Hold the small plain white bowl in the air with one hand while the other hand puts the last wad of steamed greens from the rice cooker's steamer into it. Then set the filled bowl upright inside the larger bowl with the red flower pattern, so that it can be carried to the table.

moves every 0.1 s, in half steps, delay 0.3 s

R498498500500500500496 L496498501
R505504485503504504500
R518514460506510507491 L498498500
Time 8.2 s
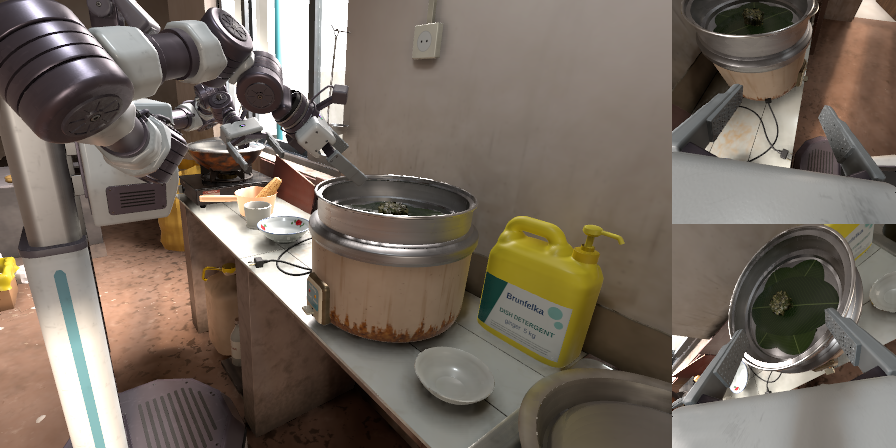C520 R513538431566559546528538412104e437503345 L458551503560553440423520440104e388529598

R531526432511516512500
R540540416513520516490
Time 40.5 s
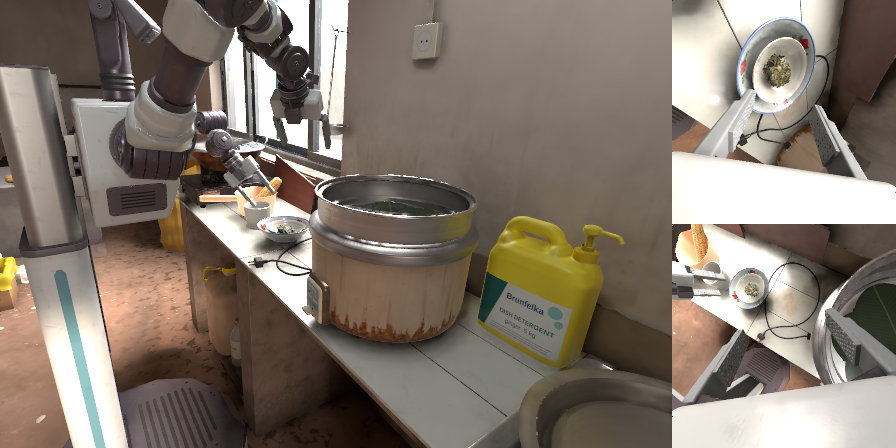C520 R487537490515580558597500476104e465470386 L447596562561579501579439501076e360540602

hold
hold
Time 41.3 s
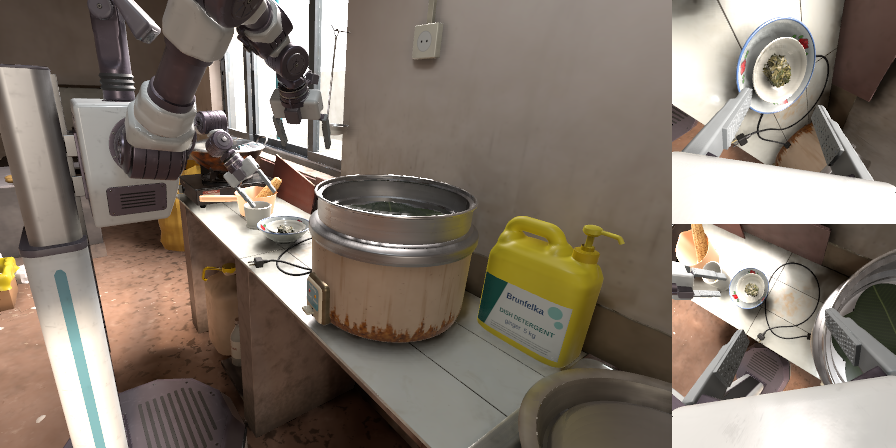C520 R487537490515580558597500476104e465470386 L447596562561579501579439501080e360540602

done
